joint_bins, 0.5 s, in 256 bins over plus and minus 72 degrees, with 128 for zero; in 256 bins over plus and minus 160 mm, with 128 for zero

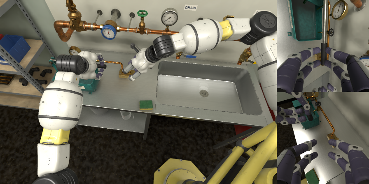R joints 113 27 -103 97 82 -63 146, 852 -68 230, 54 19 -82, 33 -94 0, 44, tips 29 -35 235, 29 35 235, -29 35 235, -29 -34 235. L joints 90 24 -71 70 -97 67 -3, 1003 93 245, 46 -46 -76, 51 -56 65, 17, tips 29 21 234, 29 -21 235, -29 -21 235, -29 18 234. Torso joints 587. Camera 339 297 965, 40 -34 -85, -64 -77 1

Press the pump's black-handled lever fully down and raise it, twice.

128 128 128 128 128 128 128 56 128 128 128 128 128 128 128 128 128 128 128 128 135 119 139 98 149 143 116 23 128 128 128 128 128 128 128 128 128 128 131 128 128
